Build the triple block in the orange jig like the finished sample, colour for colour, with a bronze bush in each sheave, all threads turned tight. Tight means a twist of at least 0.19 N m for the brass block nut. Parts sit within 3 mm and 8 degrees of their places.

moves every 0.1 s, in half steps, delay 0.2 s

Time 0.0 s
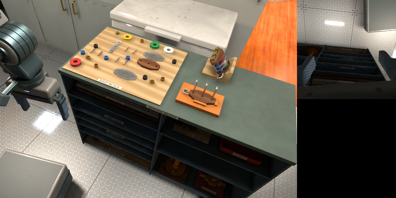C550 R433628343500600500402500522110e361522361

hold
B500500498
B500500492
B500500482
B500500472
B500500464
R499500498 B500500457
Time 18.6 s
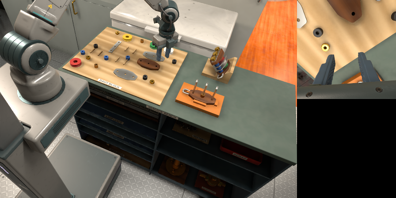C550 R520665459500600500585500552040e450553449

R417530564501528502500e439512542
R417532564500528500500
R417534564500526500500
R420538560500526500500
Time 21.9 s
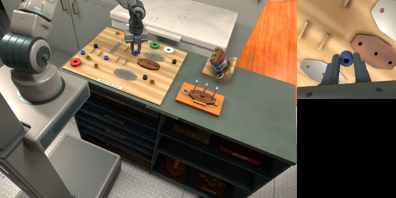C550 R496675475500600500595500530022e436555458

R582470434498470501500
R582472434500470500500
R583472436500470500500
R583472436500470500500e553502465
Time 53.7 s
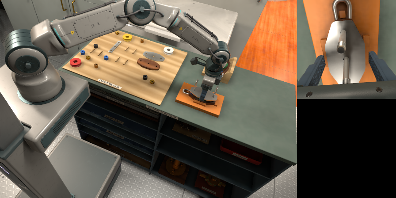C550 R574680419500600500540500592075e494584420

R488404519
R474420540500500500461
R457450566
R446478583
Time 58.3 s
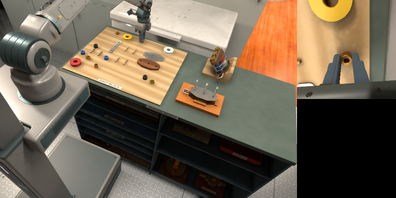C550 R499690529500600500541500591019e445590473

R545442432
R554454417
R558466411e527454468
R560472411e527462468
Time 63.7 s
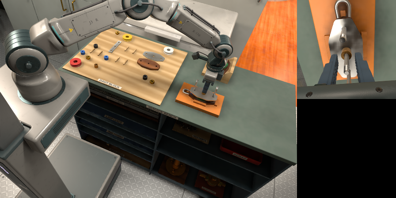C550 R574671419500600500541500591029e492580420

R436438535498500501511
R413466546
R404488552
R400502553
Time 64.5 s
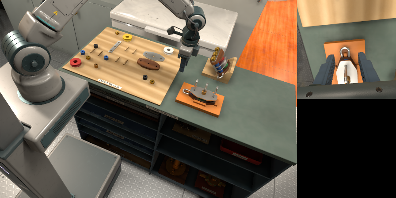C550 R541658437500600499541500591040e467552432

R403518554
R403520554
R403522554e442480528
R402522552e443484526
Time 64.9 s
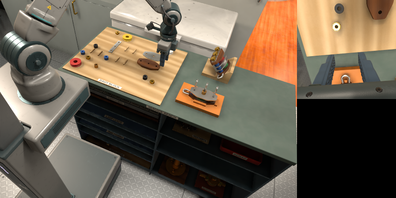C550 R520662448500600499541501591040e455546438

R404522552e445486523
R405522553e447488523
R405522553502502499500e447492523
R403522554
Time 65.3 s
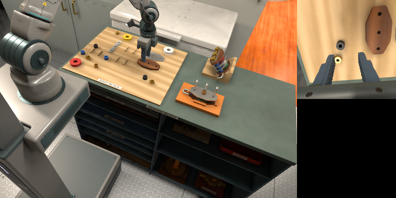C550 R499667459500600499541501591040e443543443

R403522554
R403522554
R405524553
R404528552
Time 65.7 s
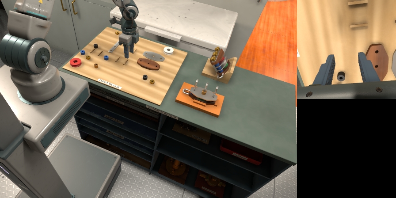C550 R478672470500600500542500591040e431542448

R408534550
R417540547
R430542540
R449536528
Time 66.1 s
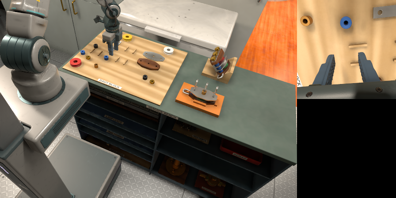C550 R459679480500600500542500591040e421546454

R468528517
R486516508
hold
hold
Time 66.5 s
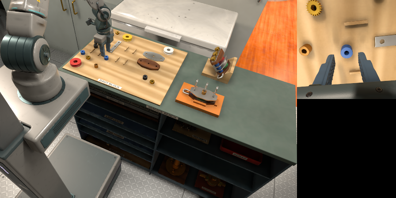C550 R451685485500600499542500591040e418549458

hold
R500516500
R501530497
R501532497
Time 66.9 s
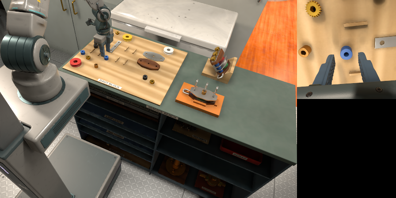C550 R451685485500600500542500591040e418549458

R502524499
R500514500
R500506500
hold
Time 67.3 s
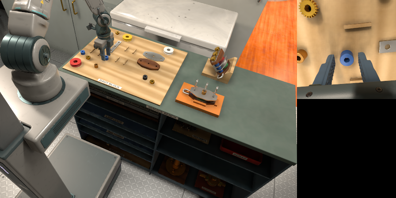C550 R451692484500600500542500591040e421554461

R500498500500498500460
R500498500
hold
hold
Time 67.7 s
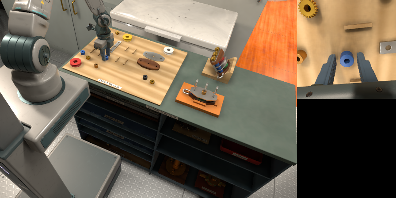C550 R451692484500600500541500591023e421554461

R502498499
R502482499
R507462495
R528446483
R553440471
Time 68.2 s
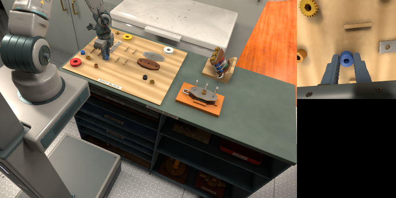C550 R451689484500600500541500591023e420551459

R576448458
R586460450
R590470449
R592474450
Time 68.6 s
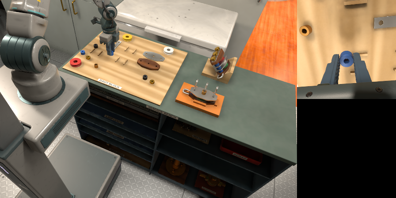C550 R464678478500600500541500591023e426544452

R591476448
R591476448
R591476448500502500500
R592478450
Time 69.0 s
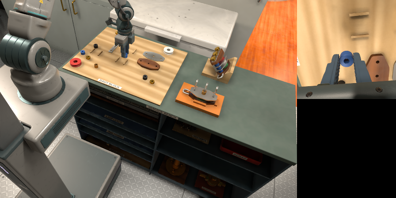C550 R483672467500600500541500591023e437543446

R592478450
R591478448
R591476448e547512482
R592476450e546516485
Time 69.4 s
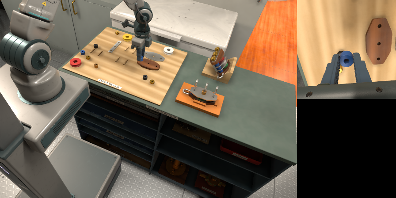C550 R501668458500600500541500591023e445543442

R590476451
R591478448
R591478448
R592480450
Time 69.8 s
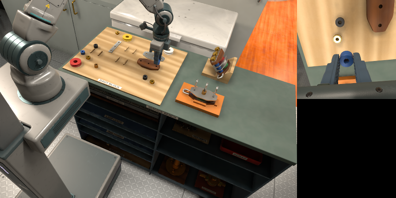C550 R523662446500600500541500591023e458547436

R592480450
R591482448
R590484449
R585490453
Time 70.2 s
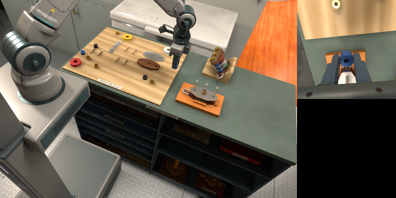C550 R543658435500600500541500591023e470554431

R573502461
R559514469
R536520482
R516522492
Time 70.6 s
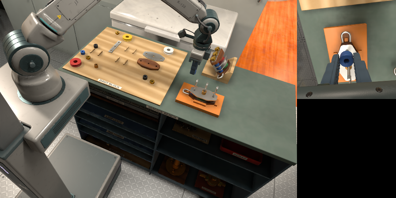C550 R558657426500600500541500591023e479561426

R503514497
hold
R500500500
hold
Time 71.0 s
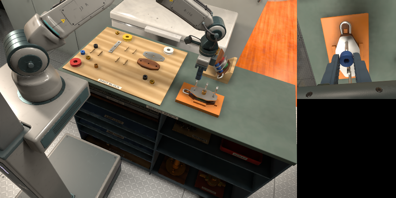C550 R563661424500600500542500591023e483566424

hold
R500504500
R498510501
R498514501
R498516501
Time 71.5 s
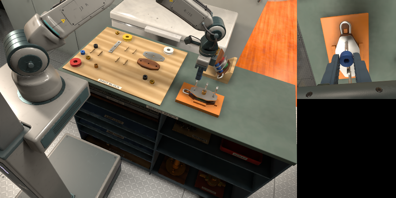C550 R563661424500600500542500591023e483566424

hold
R500504500
hold
hold
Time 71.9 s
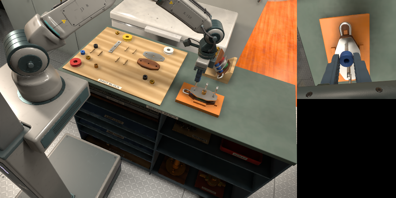C550 R563664424500600500542500591023e484567424

R500520500
R500542500
R500558500498498501500
R500562500
R500554500500500500500
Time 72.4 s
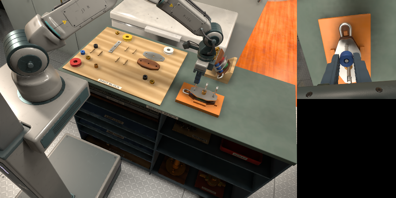C550 R563670424500600500541500591023e486571425

R499540498502500499510
R499520498
R498508501500500500500
hold
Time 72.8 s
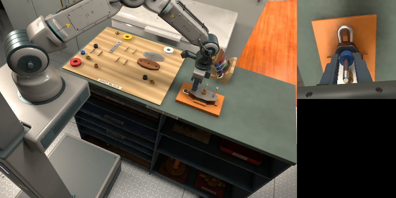C550 R563680424500600500541500591033e488576425

R500496500
R499478498
R500458500
R500432500
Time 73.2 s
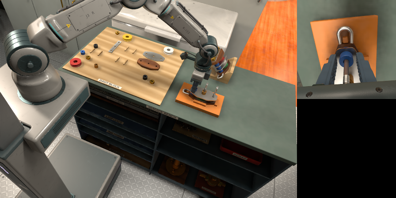C550 R563680424500600500541500591033e488575425

R496414501
R476414511e461444511
R451430523500500500507
R426458537
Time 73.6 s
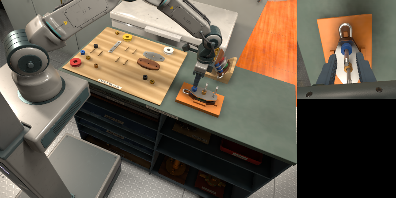C550 R563667424500600500541500591033e485568424

R412482540
R408498544
R406506546
R408518544
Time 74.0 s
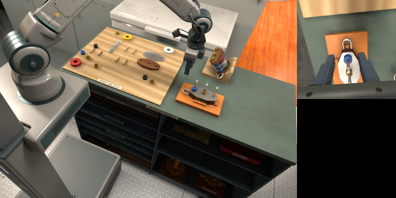C550 R546657431500600500541500591040e469552430

R411530541
R417546540
R424558537
R429566533
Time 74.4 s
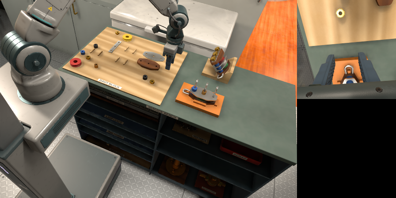C550 R527662440500600500541500591040e459547435

R434570529
R442568527
R451560523
R466546517
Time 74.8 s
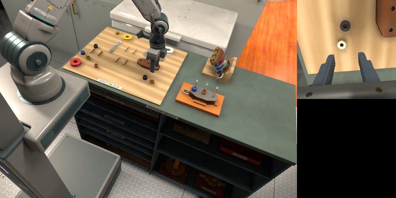C550 R514674447500600500541500591040e457549439

R478532510
R490516506
hold
hold
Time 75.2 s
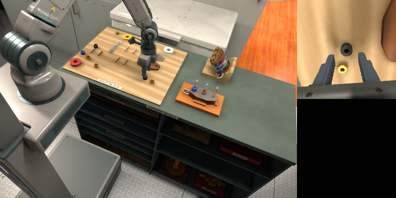C550 R505685451500600500541500591040e458553443

hold
hold
R500516500
R500530500
R500534500
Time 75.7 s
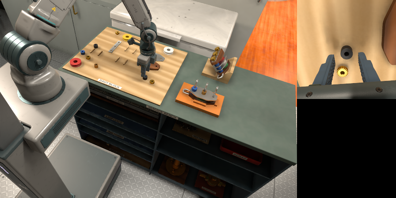C550 R505686451500600500541500591040e459554443

R500526500
R500514500
hold
hold
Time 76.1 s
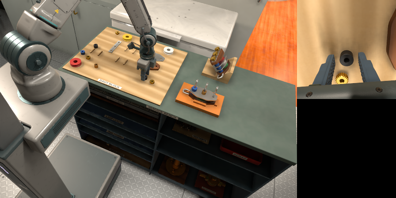C550 R505692451500600500541500591040e462557444

R499498498500502500460
hold
R500500500500500500500
hold
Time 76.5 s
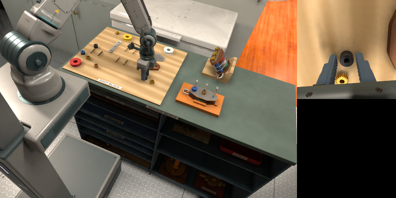C550 R505692450500600500542500591023e461557444

R500498500
R500482500
R502462499
R520440490
R543430479
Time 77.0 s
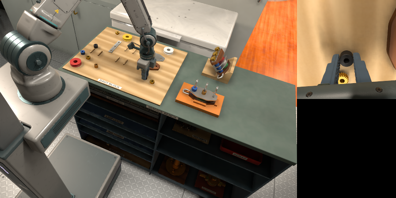C550 R505689451500600500541500591022e460555444

R566434471
R576444464
R585452459e526504479
R587458458
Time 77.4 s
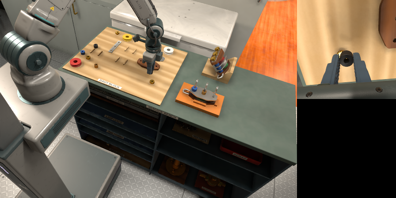C550 R515676446500600500541500591022e460550438

R589462459
R589462458
R589464458
R589464458500500500500
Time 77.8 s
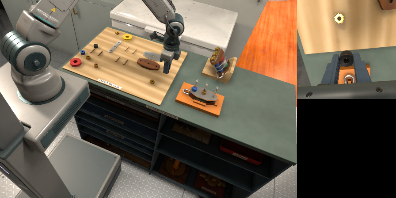C550 R534667437500600500541500591022e467553434

R591468457
R592472456
R593476458
R591480459
